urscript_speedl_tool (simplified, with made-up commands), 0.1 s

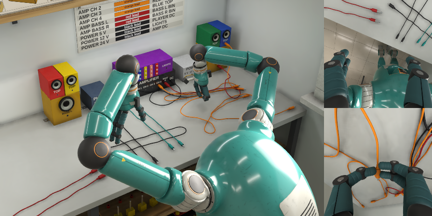R 202 1177 1824, 16 99 5, -31 0 95, 4, tips 0 -12 129, 12 9 129, -12 10 131. L -94 973 1320, 0 100 0, 59 0 81, 126, tips 0 75 145, 12 -74 147, -12 -74 147. Base. Camera 1231, 1 56 83, 100 -2 0

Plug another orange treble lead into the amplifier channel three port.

right: speedl(in_tool([0.010, 0.067, -0.052, -0.21, 0.05, -1.37]), a=5)
right: rq_move(255)
right: set_thumb([0.000, 0.000, 0.000])
right: set_index([0.000, -0.011, 0.002])
right: set_middle([0.000, 0.000, 0.000])
left: speedl(in_tool([0.000, 0.000, 0.000, 0.00, 0.00, 0.00]), a=5)
left: rq_move(0)
left: set_thumb([0.000, 0.000, 0.000])
left: set_index([0.000, 0.000, 0.000])
left: set_middle([0.000, 0.000, 0.000])
set_base([0.000, 0.000, 0.00])
